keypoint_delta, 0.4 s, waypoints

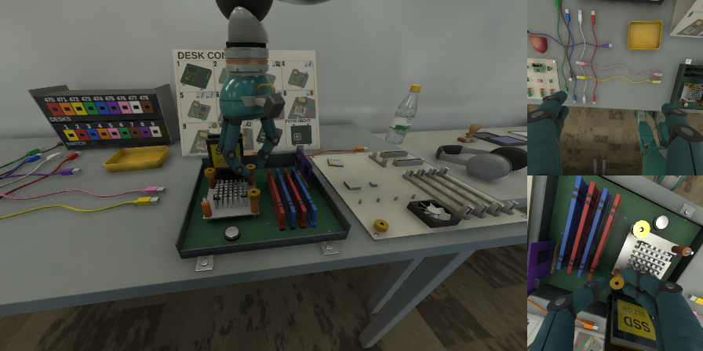R -23 161 289, 0 100 1, -84 1 -54, 19, tips 0 -18 146, 12 18 146, -12 18 147. L -425 -78 258, -1 100 0, 99 1 14, 126, tips 0 75 145, 12 -74 147, -12 -74 147. Base. Head -8 33. Camera 235, 0 54 84, 100 0 0

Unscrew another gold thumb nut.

R500500498497500475503500525t500505500i500496501m500495500 L500501500 B500500500 E502498
